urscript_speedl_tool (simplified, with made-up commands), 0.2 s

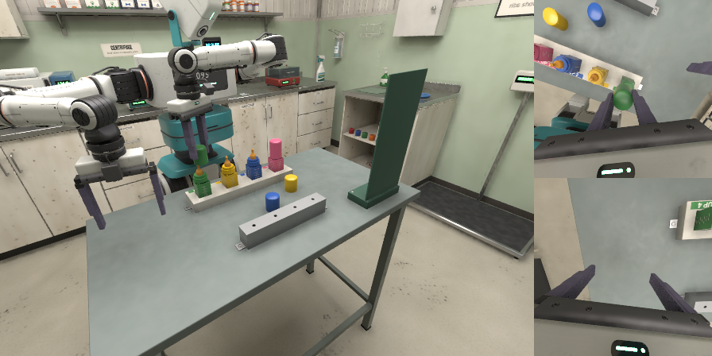R -348 376 497, 0 100 0, 93 0 37, 128. L -220 302 715, 1 100 1, -45 1 -89, 41. Base. Camera 485, -2 49 87, 100 3 0

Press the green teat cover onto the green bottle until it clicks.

right: speedl(in_tool([0.000, 0.000, 0.000, 0.00, 0.00, 0.00]), a=5)
right: rq_move(0)
left: speedl(in_tool([-0.023, 0.031, 0.110, 0.00, 0.00, 0.00]), a=5)
left: rq_move(192)
set_base([0.000, 0.000, 0.00])
